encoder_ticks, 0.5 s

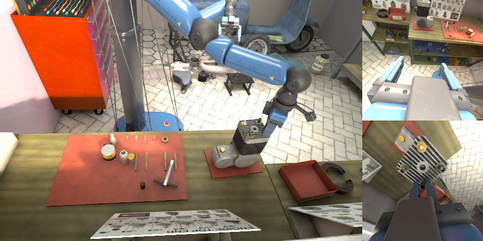R joints 10 59 33 0 -92 170, 719 -333 238, 0 0 -100, 1 100 0, 20. L joints 30 -6 126 63 -111 -68, 407 189 278, 33 -77 -54, -92 -39 0, 94. Torso joints 775. Base. Camera 612 -946 803, -24 65 -72, 90 43 8
2166,2725,2418,2049,1001,3984,20,2388,1979,3477,2765,788,1278,94,775,0,0,2048

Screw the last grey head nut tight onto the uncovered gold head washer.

2181,2688,2539,2049,917,3931,20,2387,1978,3479,2765,788,1279,94,775,0,0,2048
